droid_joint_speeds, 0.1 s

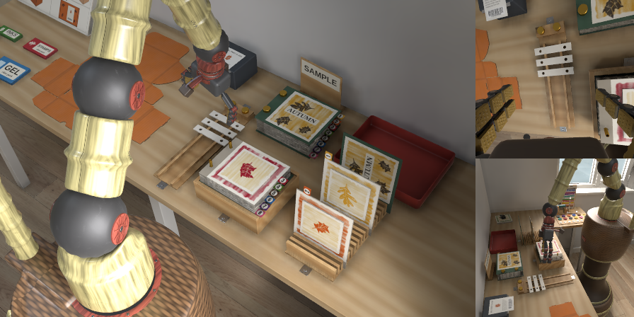R joints -17 41 -6 119 43 18 -17, 583 227 958, 15 26 -95, -10 -96 -28, 132. Torso joints 319. Base. Camera -253 -620 2075, 49 45 -75, 61 -79 -8

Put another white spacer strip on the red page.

[-0.27, 0.45, -0.11, -0.60, -1.54, 0.45, 1.59, 0.00, 0.000, 0.000, 0.000, 0.00]
